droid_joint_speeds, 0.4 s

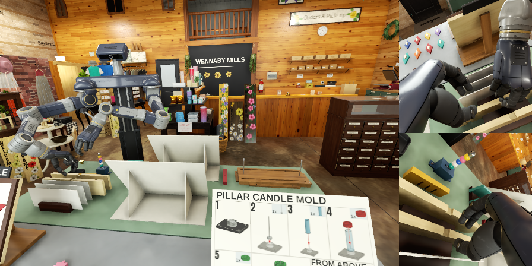R joints 59 78 -101 68 125 -90 -140, 446 -273 992, 19 29 -94, -75 66 5, 25, tips 15 27 124, 23 67 125, 6 67 125, -10 40 66, -21 39 60. L joints 0 67 -71 86 44 -70 62, 461 -183 1097, -14 -31 -94, -91 41 0, 25, tips 15 -27 124, 23 -67 125, 6 -67 125, -10 -40 67, -21 -39 60. Torso joints 698. Base. Camera 1462 135 1446, -91 27 -30, 29 96 -3

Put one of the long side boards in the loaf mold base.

[-0.24, 0.04, -0.10, -0.15, -0.11, -0.15, -0.48, 0.74, 0.000, 0.000, 0.000, 0.000, 0.000, 0.000, 0.000, 0.000, 0.000, 0.000, 0.000, 0.000, 0.000, 0.000, 0.000, 0.00, 0.00, 0.00, 0.00, 0.00, -0.01, 0.00, 0.74, 0.000, 0.000, 0.000, 0.000, 0.000, 0.000, 0.000, 0.000, 0.000, 0.000, 0.000, 0.000, 0.000, 0.000, 0.000, -0.002, 0.000, 0.000, 0.000]
